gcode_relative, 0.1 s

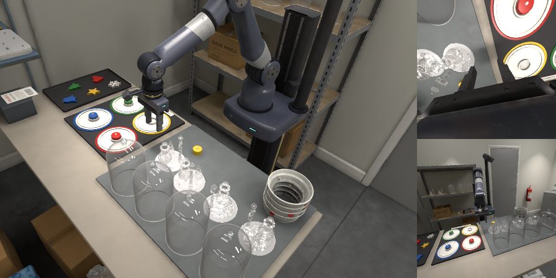R 545 -99 116, 0 -1 -100, 0 -100 1, 50. Base. Camera 1031 569 763, -58 -49 -65, -69 72 8

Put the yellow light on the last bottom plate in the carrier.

G91 G1 X-16.3 Y21.3 Z1.1
